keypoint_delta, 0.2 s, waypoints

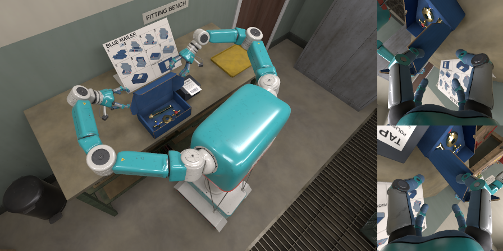R -40 785 818, -59 64 -49, -49 -77 -41, 80, tips 0 -47 124, 47 0 123, 0 47 123, -46 0 124. L -287 784 619, 60 64 48, -50 77 -40, 80, tips 0 47 123, 47 0 123, 0 -47 123, -46 0 123. Base. Camera 1820, 3 85 52, 100 -3 0

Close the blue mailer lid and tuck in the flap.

R495501493502503501497496498t500500500i500500500m500500500r500500500 L510502502497503497502496501t500500500i501500500m500500500r499500501 B500500500
